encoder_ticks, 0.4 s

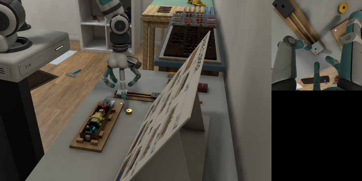R joints -27 23 131 0 26 -163, 407 176 850, 0 0 -100, -99 -17 0, 54, tips 0 -35 136, 110 -36 131, 21 28 136, -20 28 136, -110 -36 132. Torso joints 670. Base. Camera 788 -694 1364, -30 82 -50, 94 34 0
1744,2310,3534,2049,2348,191,54,0,-35,136,110,-36,131,21,28,136,-20,28,136,-110,-36,132,670,0,0,2048

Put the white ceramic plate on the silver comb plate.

1745,2370,3525,2049,2298,190,54,0,-35,136,114,-37,128,20,28,136,-20,28,136,-114,-37,128,671,0,0,2048
